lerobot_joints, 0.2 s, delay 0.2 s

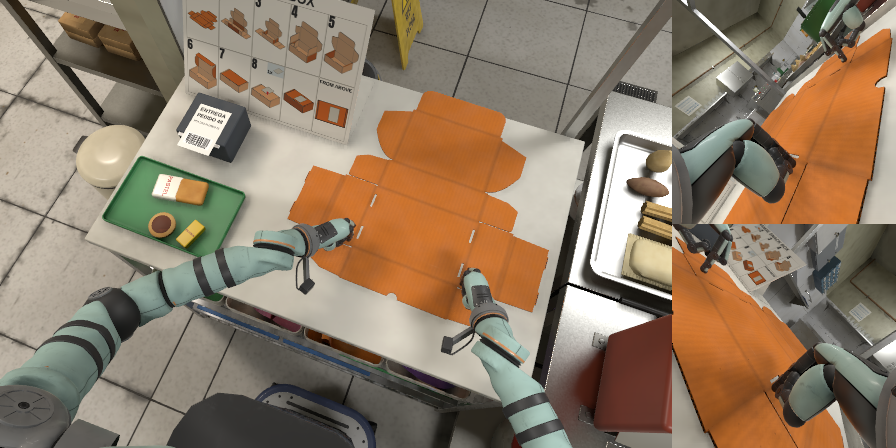R joints 21 48 -42 96 26 -32 46, 509 -220 19, 32 13 -94, 88 34 34, 0, tips 18 37 68, 15 40 105, 5 37 62. L joints 31 25 -46 86 30 -40 32, 519 33 21, 28 -20 -94, -77 55 -34, 0, tips 18 -37 67, 14 -41 105, 5 -37 62. Torso joints 355. Base. Camera 182 -88 978, 35 15 -93, 36 -93 -2
{"right_j1.pos": 21.4, "right_j2.pos": 47.6, "right_j3.pos": -41.9, "right_j4.pos": 95.8, "right_j5.pos": 26.0, "right_j6.pos": -32.1, "right_j7.pos": 45.9, "right_grip.pos": 0, "right_thumb_x.pos": 17.9, "right_thumb_y.pos": 37.3, "right_thumb_z.pos": 67.9, "right_index_x.pos": 14.7, "right_index_y.pos": 40.0, "right_index_z.pos": 104.6, "right_middle_x.pos": 5.0, "right_middle_y.pos": 36.6, "right_middle_z.pos": 62.4, "left_j1.pos": 31.3, "left_j2.pos": 24.8, "left_j3.pos": -46.2, "left_j4.pos": 86.5, "left_j5.pos": 30.0, "left_j6.pos": -39.8, "left_j7.pos": 32.5, "left_grip.pos": 0, "left_thumb_x.pos": 18.1, "left_thumb_y.pos": -37.4, "left_thumb_z.pos": 67.3, "left_index_x.pos": 14.4, "left_index_y.pos": -40.5, "left_index_z.pos": 104.7, "left_middle_x.pos": 5.0, "left_middle_y.pos": -36.6, "left_middle_z.pos": 62.4, "t1.pos": 354.8, "forward.pos": 0.0, "left.pos": 0.0, "turn_left.pos": 0.0}

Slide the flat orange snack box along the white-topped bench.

{"right_j1.pos": 21.1, "right_j2.pos": 46.6, "right_j3.pos": -42.1, "right_j4.pos": 93.9, "right_j5.pos": 24.8, "right_j6.pos": -30.4, "right_j7.pos": 45.2, "right_grip.pos": 0, "right_thumb_x.pos": 17.9, "right_thumb_y.pos": 37.3, "right_thumb_z.pos": 67.9, "right_index_x.pos": 14.6, "right_index_y.pos": 40.4, "right_index_z.pos": 105.0, "right_middle_x.pos": 4.9, "right_middle_y.pos": 35.9, "right_middle_z.pos": 62.8, "left_j1.pos": 31.1, "left_j2.pos": 24.2, "left_j3.pos": -46.5, "left_j4.pos": 84.4, "left_j5.pos": 29.1, "left_j6.pos": -37.7, "left_j7.pos": 31.7, "left_grip.pos": 0, "left_thumb_x.pos": 18.0, "left_thumb_y.pos": -37.3, "left_thumb_z.pos": 67.3, "left_index_x.pos": 14.2, "left_index_y.pos": -41.0, "left_index_z.pos": 104.8, "left_middle_x.pos": 4.9, "left_middle_y.pos": -35.9, "left_middle_z.pos": 62.8, "t1.pos": 354.8, "forward.pos": 0.0, "left.pos": 0.0, "turn_left.pos": 0.0}
